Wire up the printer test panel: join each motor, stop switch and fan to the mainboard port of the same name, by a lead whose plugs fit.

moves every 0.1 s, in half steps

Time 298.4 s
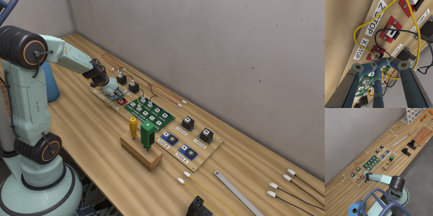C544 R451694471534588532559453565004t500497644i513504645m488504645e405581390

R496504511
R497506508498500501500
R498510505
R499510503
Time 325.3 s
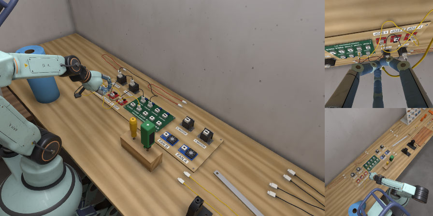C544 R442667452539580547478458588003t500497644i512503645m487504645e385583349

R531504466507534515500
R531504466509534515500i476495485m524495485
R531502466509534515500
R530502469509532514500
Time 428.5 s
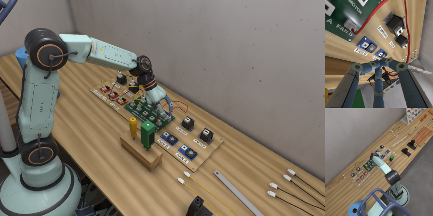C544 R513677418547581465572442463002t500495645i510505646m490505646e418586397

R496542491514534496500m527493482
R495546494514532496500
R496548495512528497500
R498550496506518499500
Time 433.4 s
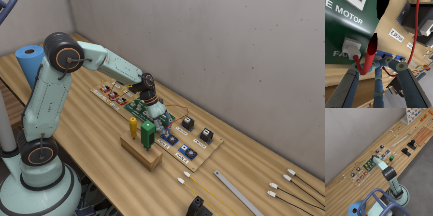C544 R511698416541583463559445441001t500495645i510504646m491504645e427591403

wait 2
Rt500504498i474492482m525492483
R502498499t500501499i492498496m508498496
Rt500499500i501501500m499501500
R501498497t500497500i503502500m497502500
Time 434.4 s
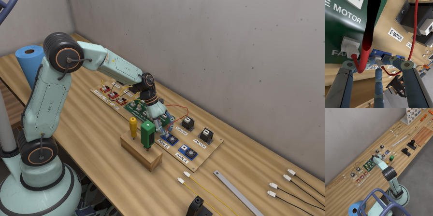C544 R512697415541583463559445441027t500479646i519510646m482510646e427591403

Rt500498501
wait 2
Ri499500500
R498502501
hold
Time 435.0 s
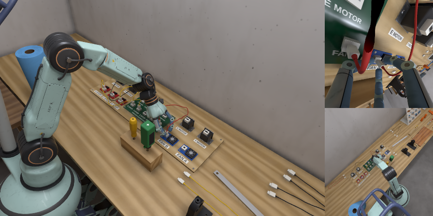C544 R512698415541583463559445441026t500479647i518511647m482510647e427591403

R497498503
R487478510
R481454516
R489428510
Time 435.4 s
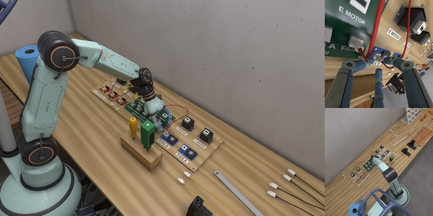C544 R509691418542583463559445441026t500479647i518511647m482510647e424590402

R502416499
R513430490
R517456483
R513480490
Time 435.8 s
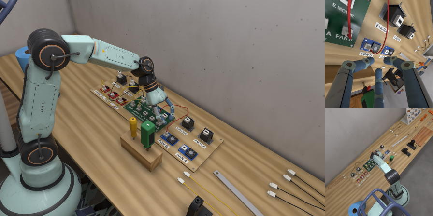C544 R511678415541583463559445441026t500479647i518511647m482510647e419587398

R505494496
hold
hold
hold
B500505500
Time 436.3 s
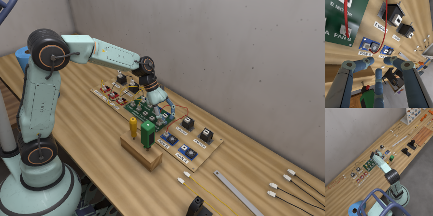C544 R512678415541583463559445441026t500479647i518511647m482510647e419587398

B500514500
B500522501
B501527501
B501528501
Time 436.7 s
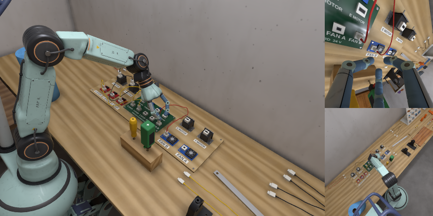C544 R505678422542583463559445441026t500479647i518511647m482510647e413587403

B501526500
B500522500
R502500499 B500514501
B500505501
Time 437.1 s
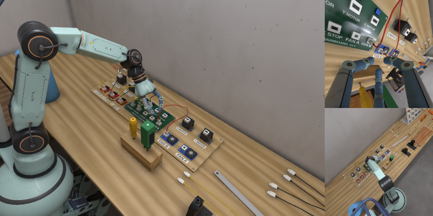C544 R498677429542583463559444442026t500479647i518511647m482510647e406587410

hold
hold
hold
hold
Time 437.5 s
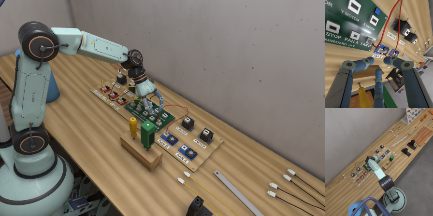C544 R499678428542583463559445441026t500479647i518511647m482510647e407587410

hold
R499500503
R490494520501496502500
R478486543501490502500
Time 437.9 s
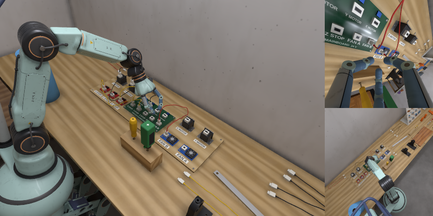C544 R498677431542584464561445443026t500479647i518511647m482510647e406587410

R467478566503480505500
R461474582502472508500
R457474588502468510500
R456480591503468512500
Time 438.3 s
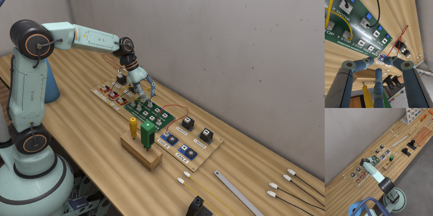C544 R489672449543586474574450456026t500479647i518511647m482510647e402585410

R456486591501466513500
R457492593501466513500
R455498594500468513500
R455500594500468513500
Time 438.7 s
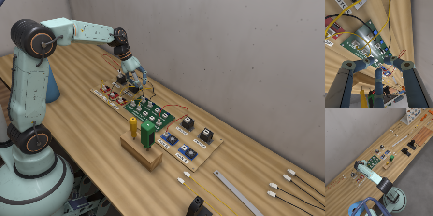C544 R479670470540590484587457476026t500479647i518511647m482510647e402586414

R456500595501466513500
R455500594501468513500
R455498594501468513500
R455500594501468511500
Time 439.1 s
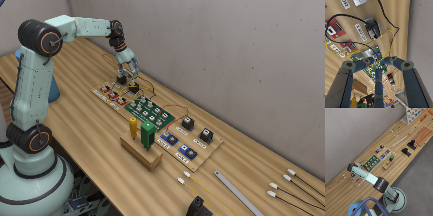C544 R469670490534594493594465498026t500479647i518511647m482510647e403589421

R457500593502468510500
R455500594502468510500
R457500593502470510500
R456502595504470509500
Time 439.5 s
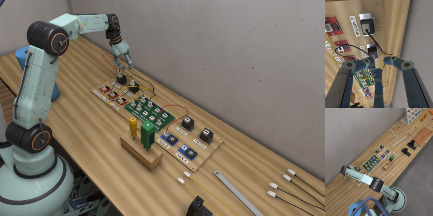C544 R459670511528596501594472520026t500479647i518511647m482510647e405594430

R457510593504470509500
R458518590502470510500
R459532587501470511500
R462546584498472510500
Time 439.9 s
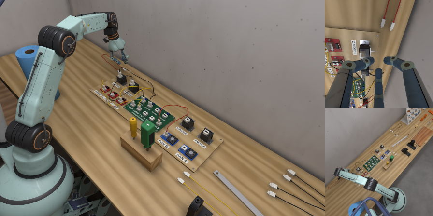C544 R449675530520598507589479540026t500479647i518511647m482510647e406603443

R465556580498474510500
R465562576500474509500
R469572567498474510500
R477576555496478511500
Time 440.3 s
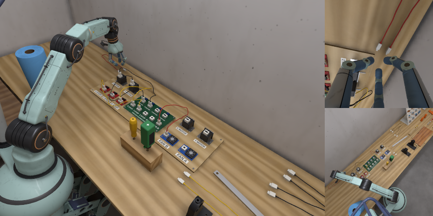C544 R442690545511599507581487557026t500479647i518511647m482510647e407618457

R487568533497486508500
R494550511499494503500
R498528501
R500512500
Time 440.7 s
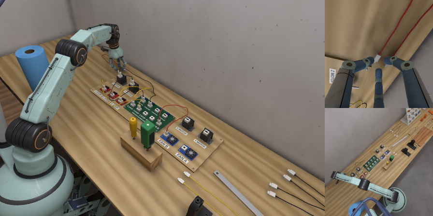C544 R440699548509599506578489561026t500479647i518511647m482510647e408626462

hold
hold
hold
R500502500
R500508500
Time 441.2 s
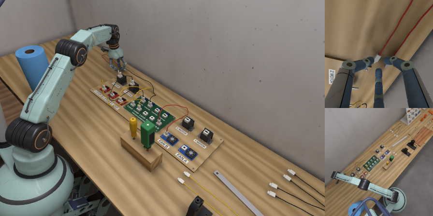C544 R440700548509599507579489561026t500479647i518511647m482510647e408625462

R500510500
R501510502
R499512503500502500500
R498512501
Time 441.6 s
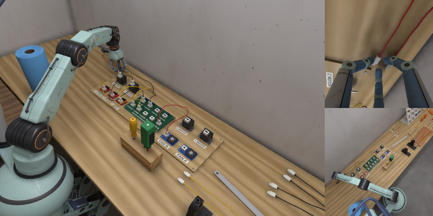C544 R440702549509599507579489560026t500479647i518511647m482510647e408626463

R498512501
R500512500
R500510500
R500508500
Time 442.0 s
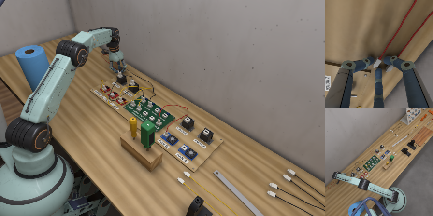C544 R440704549509599507579489560026t500479647i518511647m482510647e408627463

R500506500
R500500500t500499500
hold
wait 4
Rt500505500i495497500m505498500
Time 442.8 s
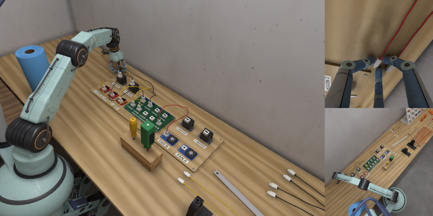C544 R440704549509599507579489560026t500479647i518511647m482510647e408627463

hold
R500498500t500505500i495497500m505498500
Rt500505500i495497500m505497500
Rt500501500i499499500m505497500
